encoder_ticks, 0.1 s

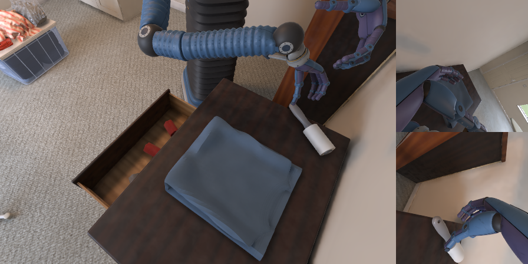R joints 75 17 -64 86 -108 64 130, 836 133 448, 50 5 -87, -19 98 -5, 65, tips 15 1 143, 23 81 142, 6 81 142, -10 82 137. L joints 133 35 -133 96 -12 2 -122, 877 48 736, 16 -98 -12, -89 -20 41, 116, tips 15 27 139, 23 -111 142, 6 -111 142, -11 -112 137. Torso joints 310. Camera 1244 -323 1007, -51 10 -85, 18 98 1
2900,2238,1315,3030,819,2771,3527,65,15,1,143,23,81,142,6,81,142,-10,82,137,3567,2449,529,3138,1910,2071,657,116,15,27,139,23,-111,142,6,-111,142,-11,-112,137,310

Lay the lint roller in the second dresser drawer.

2895,2235,1314,3019,819,2764,3517,61,15,4,143,23,77,142,6,78,142,-10,79,137,3567,2449,530,3137,1910,2071,656,116,15,27,139,23,-111,142,6,-111,142,-11,-111,137,310
